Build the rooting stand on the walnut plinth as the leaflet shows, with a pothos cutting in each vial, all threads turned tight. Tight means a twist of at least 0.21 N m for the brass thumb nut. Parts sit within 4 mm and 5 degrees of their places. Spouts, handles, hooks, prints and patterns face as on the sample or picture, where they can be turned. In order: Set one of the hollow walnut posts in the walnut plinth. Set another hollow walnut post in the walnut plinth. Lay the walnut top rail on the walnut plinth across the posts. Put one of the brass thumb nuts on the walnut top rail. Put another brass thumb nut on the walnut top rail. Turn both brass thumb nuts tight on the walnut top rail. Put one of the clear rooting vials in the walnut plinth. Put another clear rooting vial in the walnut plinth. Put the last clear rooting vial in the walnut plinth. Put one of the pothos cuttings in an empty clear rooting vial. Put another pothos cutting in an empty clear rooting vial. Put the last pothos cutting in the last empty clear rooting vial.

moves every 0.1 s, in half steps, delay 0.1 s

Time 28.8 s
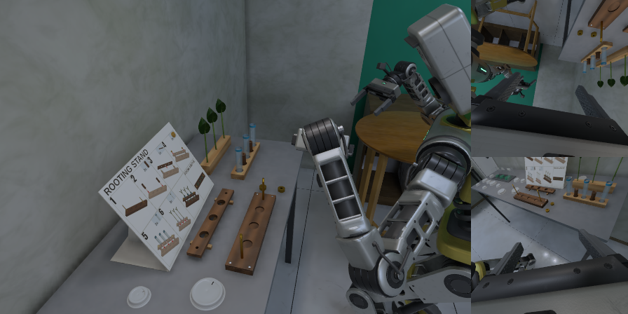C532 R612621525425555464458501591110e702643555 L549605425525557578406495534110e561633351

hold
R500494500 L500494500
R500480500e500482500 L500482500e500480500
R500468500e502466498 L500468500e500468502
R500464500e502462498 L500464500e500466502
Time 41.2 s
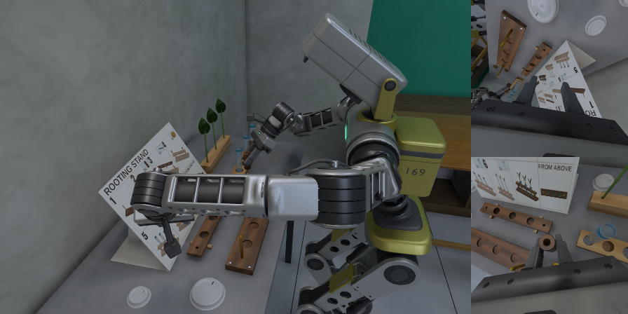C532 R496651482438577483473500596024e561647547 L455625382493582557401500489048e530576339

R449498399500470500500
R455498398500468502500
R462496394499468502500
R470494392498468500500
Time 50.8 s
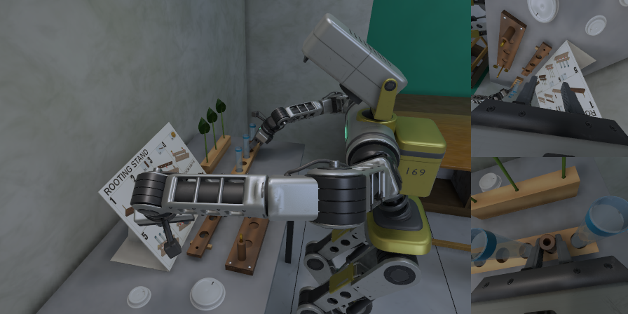C532 R501675551438577519529500596024e602633570 L455625382493582557401500489048e530576339

R502486500
R500462500
R500442500
R501422496500494500500
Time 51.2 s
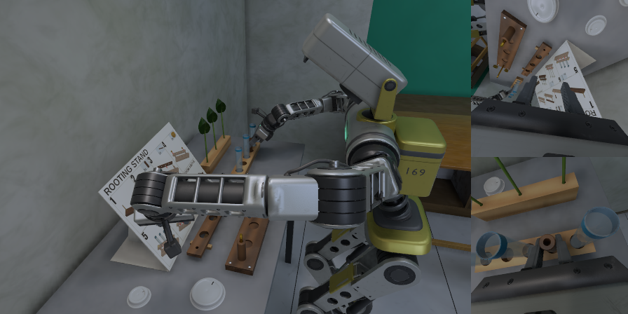C532 R502670551438577519529500596024e602631570 L455625382493582557401500489048e530576339

R504412489500488500500
R508404480500478500500
R510402471500470500500
R508402463500466500500
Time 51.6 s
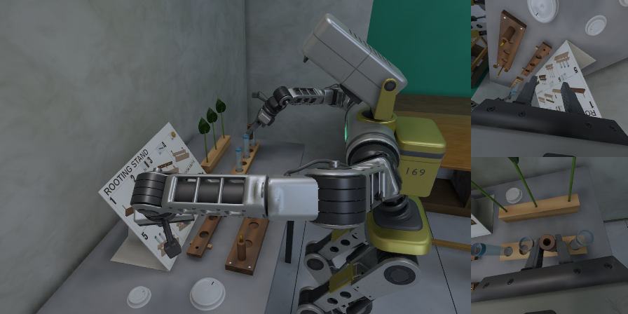C532 R503651548437576511517500598024e601625572 L455625382493582557401500489048e530576339

R508406457500464500500
R507414453500462500500
R506422449500462500500
R503432442498462500500
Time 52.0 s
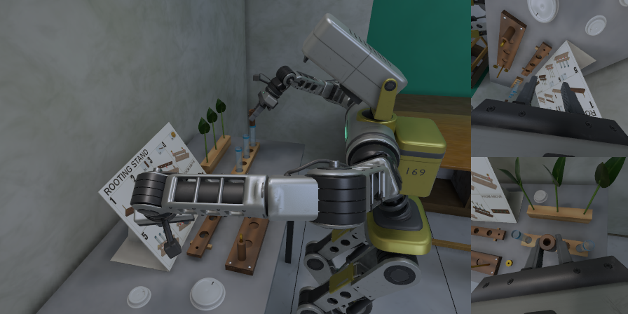C532 R505631539436577494491499600024e598621573 L455625382493582557401500489048e530576339

R501444434498462500500
R498460424500462500500
R495478417500464500500
R492500407500464500500
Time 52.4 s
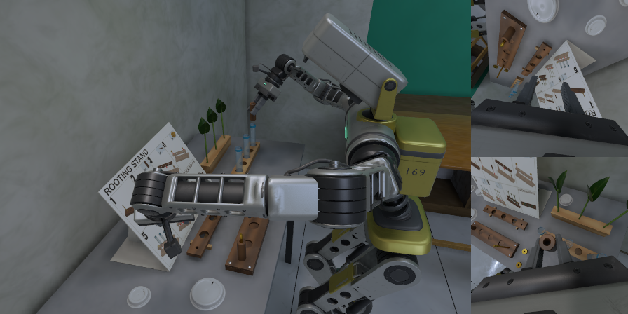C532 R505621524440576477463500593024e587621571 L455625382493582557401500489048e530576339

R492516399500462500500
R500530395500462500500
R509538397500464500500
R520546403498464500500
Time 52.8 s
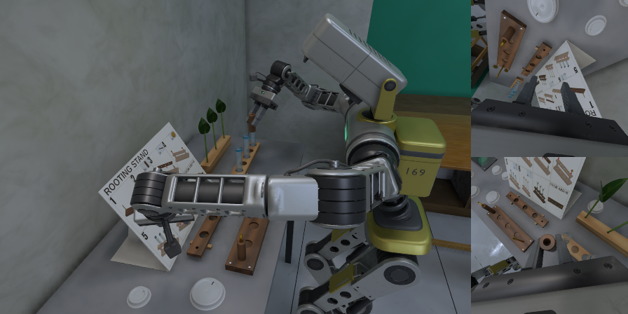C532 R504625503449577461439500580024e574624566 L455625382493582557401500489048e530576339

R527548407498462500500
R535552412500462500500
R540554417500464500500
R541552429500468500500
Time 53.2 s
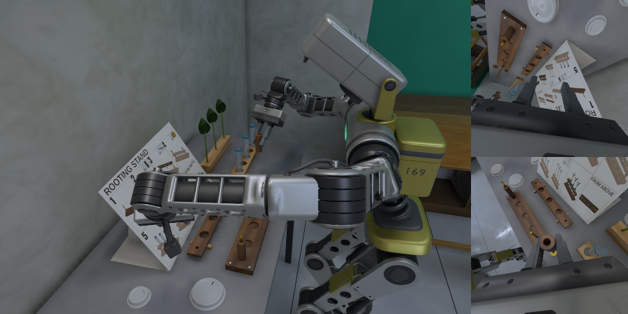C532 R510635483461577449420500560024e568631561 L455625382493582557401500489048e530576339

R536544442500474500500
R524528463500482500500
R512514483500490498500
R505504495
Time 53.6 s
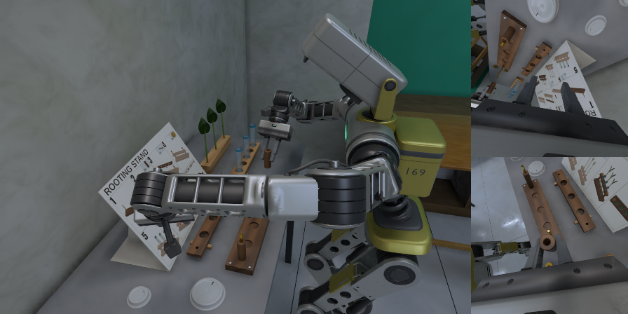C532 R516643473470577443411499546024e566637557 L455625382493582557401500489048e530576339

hold
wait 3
R494500491
R489502480
R481504463
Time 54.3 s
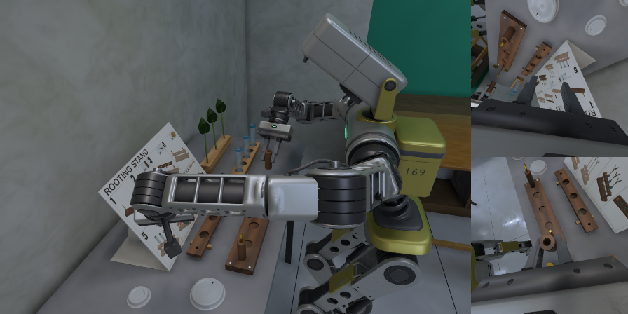C532 R516643472471577443411500545024e565637556 L455625382493582557401500489048e530576339

R474504453
R481510461
R489518480
R497520495
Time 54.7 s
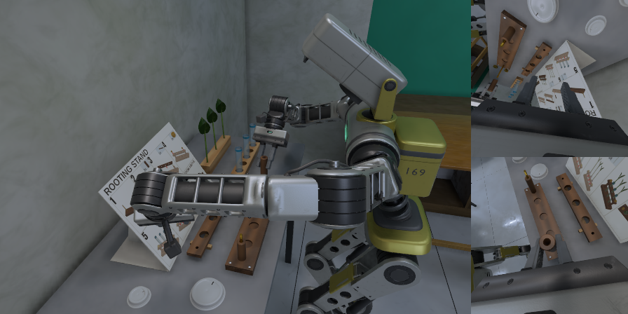C532 R512645463471577443411500545024e557639550 L455625382493582557401500489048e530576339

R500524498
R500536500
R500550500
R500564500
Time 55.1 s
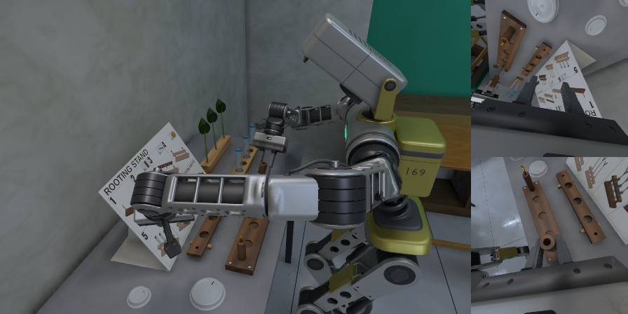C532 R512651463471577443411500545024e559642550 L455625382493582557401500489048e530576339

R500572500
R500570500
R500562500
R500544500
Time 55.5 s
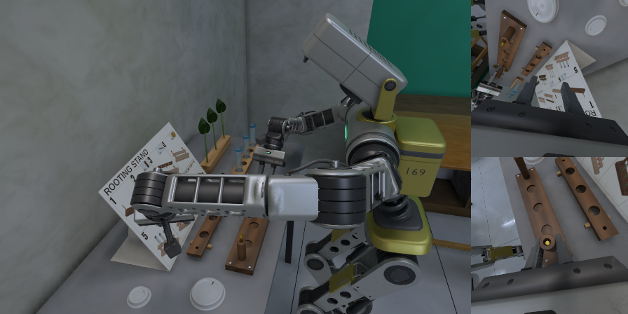C532 R512665463471577443411500545024e566648550 L455625382493582557401500489048e530576339

R500524500
hold
hold
R500502500500500500515
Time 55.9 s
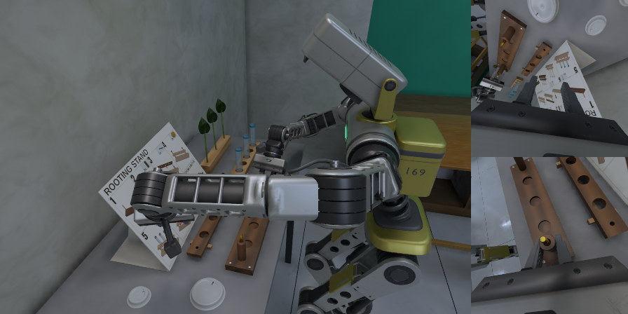C532 R512671462471577442411500545024e568650550 L455625382493582557401500489048e530576339

hold
hold
hold
R500498502
R501496504
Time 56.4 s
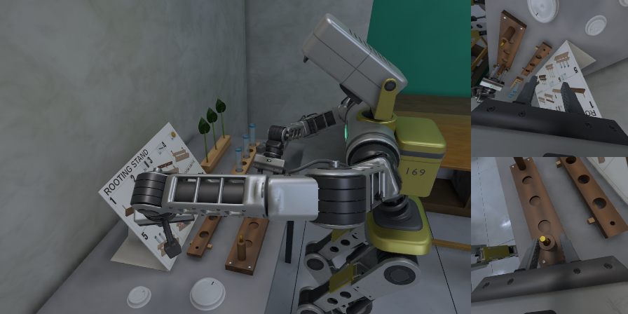C532 R512671462471577443411500545039e568650550 L455625382493582557401500489048e530576339

R504488507
R508472517
R512456526
R513440528
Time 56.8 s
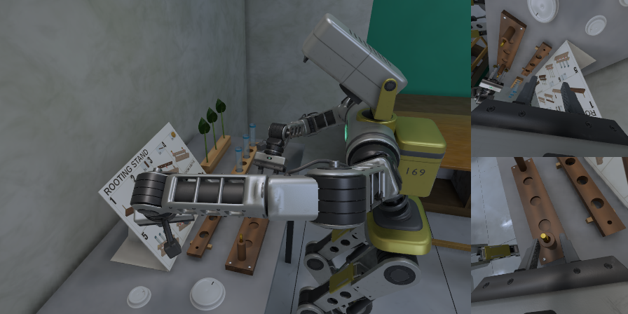C532 R513668464471577442411500545039e569649552 L455625382493582557401500489048e530576339

R509434520502498500533
R486440503504494499500
R463450484504492499500
R439466467503492497500
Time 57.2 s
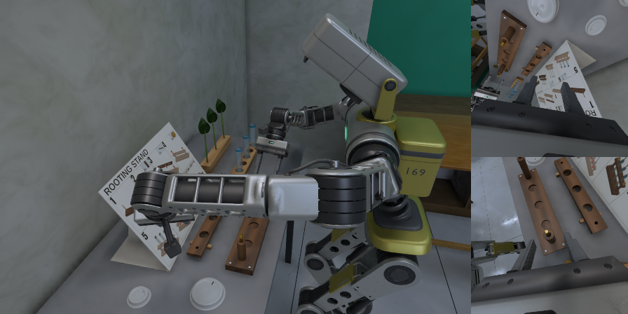C532 R513655468472577443410500544071e566642554 L456625382493582557401500489048e530576339

R423482461503492497500
R414506459504492499500
R413526461504492499500
R414540465504492499500
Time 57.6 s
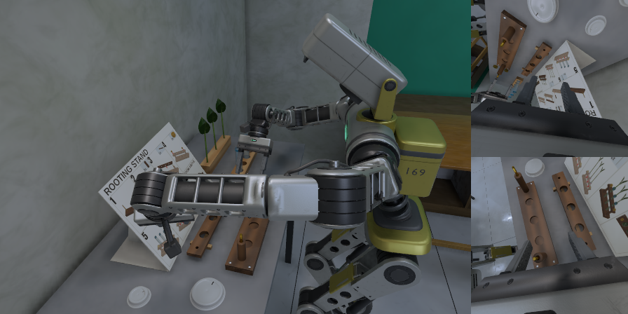C532 R498651461477579444408500538072e551638544 L455625382493582557401500489048e530576339

R415548469504492501500
R419556470504492501500
R423560471502492500500
R440558471502494500500
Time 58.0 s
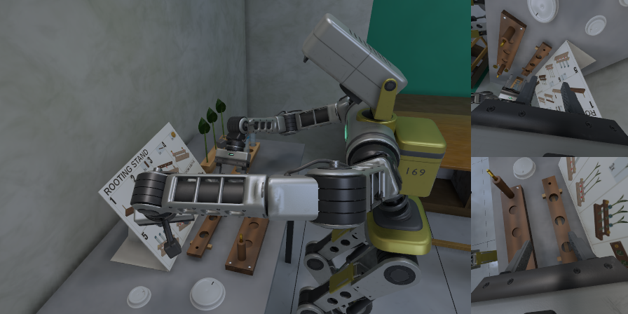C532 R481661454482581445405500532072e542637531 L455625382493582557401500489048e530576339

R459552473
R478536478
R491520490500500502500
R497508497
